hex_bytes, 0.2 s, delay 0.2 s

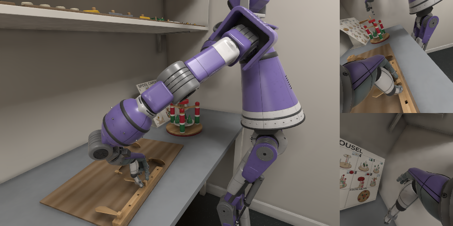R 163 249 1327, -5 91 42, -12 -42 90, 96, tips 15 -12 123, 21 106 124, 4 106 125, -13 107 122. L -112 456 587, 26 96 -12, -38 -1 -93, 13, tips 15 -27 124, 15 -67 125, 7 -43 74, -10 -40 66. Base. Camera 501, -1 33 94, 100 4 0

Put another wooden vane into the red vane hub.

800800800800800800000800800800800800800800800800800800800800800800800800800F318017F180080081C801800800800800800800800800800
